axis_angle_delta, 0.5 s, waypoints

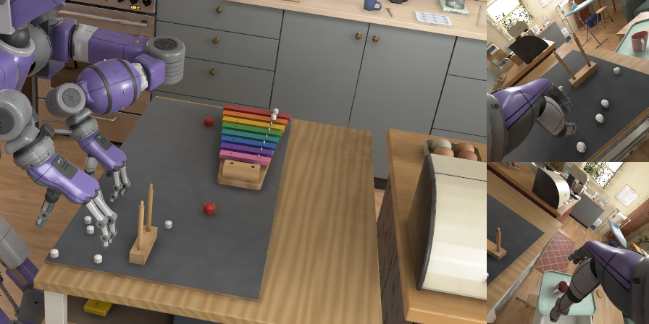R 388 -434 1097, 0 0 -100, 100 0 0, 96, tips 15 -12 123, 21 106 124, 4 106 125, -13 107 122. L 325 -78 944, 0 0 -100, -99 15 0, 26, tips 15 -26 124, 24 -67 125, 6 -67 126, -10 -40 66. Base. Camera 723 -1346 1767, -7 88 -48, 98 14 12

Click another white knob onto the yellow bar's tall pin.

right position: 0.0 0.0 0.0; rotation: 0.79 -0.61 0.03 0.1
left position: -2.4 -4.5 -1.2; rotation: -0.08 -0.02 -1.00 3.2; gripper: 2.6; thumb: 0.0 0.0 0.0; index: 0.0 0.0 0.0; middle: 0.0 0.1 0.0; ring: 0.0 0.0 0.0
base: 0.0 0.0 0.0
